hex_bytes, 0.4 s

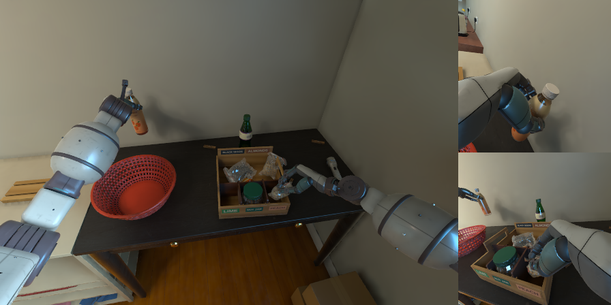R 212 654 523, -70 71 2, -14 -16 98, 4, tips 19 46 152, 30 63 154, 7 78 154. L -442 471 835, 21 55 81, 97 -1 -24, 51, tips 22 -16 153, 30 -87 155, 6 -87 154. Base. Head 8 42. Camera 1533, 0 67 74, 100 0 0

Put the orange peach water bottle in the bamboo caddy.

7FD8067FE800800800FFF800800800800800800800800800800800800800800800B2A800800800800800800800800800800800800800800
